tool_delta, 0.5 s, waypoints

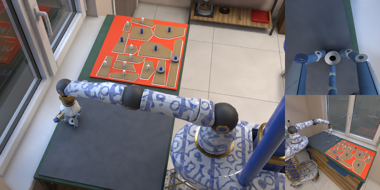R -337 1208 802, -4 100 0, -47 -2 88, 42, tips 0 -30 146, 26 15 147, -24 14 147. Base. Camera 1233, 0 78 62, 100 0 0

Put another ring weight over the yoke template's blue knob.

R500501485500500500481t500512496i484491493m515491494 B500500500
